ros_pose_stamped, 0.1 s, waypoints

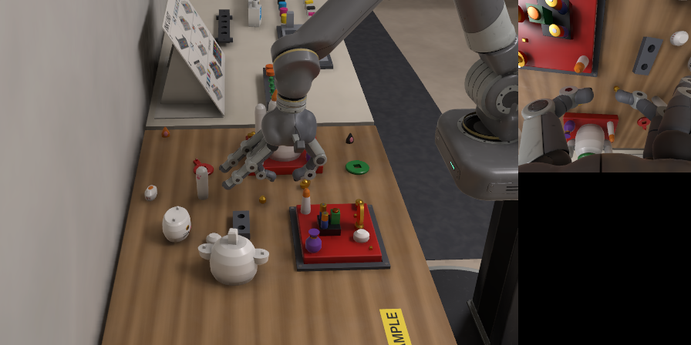R 545 137 90, 6 -2 -100, 99 9 6, 34, tips 0 -30 158, 30 124 158, 0 28 160, -30 125 157. Base. Camera 647 1365 904, -3 -84 -54, -100 4 0
pose: {position: {x: 0.5450, y: 0.1369, z: 0.0899}, orientation: {x: 0.674, y: 0.738, z: 0.011, w: 0.029}}
gripper: {position: 0.0344}
thumb: {thumb_x: 0.0000, thumb_y: -0.0300, thumb_z: 0.1577}
index: {index_x: 0.0303, index_y: 0.1236, index_z: 0.1581}
middle: {middle_x: 0.0000, middle_y: 0.0277, middle_z: 0.1599}
ring: {ring_x: -0.0303, ring_y: 0.1246, ring_z: 0.1569}
base: {forward: 0.0000, left: 0.0000, turn_left: 0.000}

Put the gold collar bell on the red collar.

pose: {position: {x: 0.5767, y: 0.1096, z: 0.0707}, orientation: {x: 0.883, y: 0.467, z: 0.012, w: 0.031}}
gripper: {position: 0.0334}
thumb: {thumb_x: 0.0000, thumb_y: -0.0296, thumb_z: 0.1578}
index: {index_x: 0.0303, index_y: 0.1252, index_z: 0.1562}
middle: {middle_x: 0.0000, middle_y: 0.0278, middle_z: 0.1598}
ring: {ring_x: -0.0303, ring_y: 0.1242, ring_z: 0.1574}
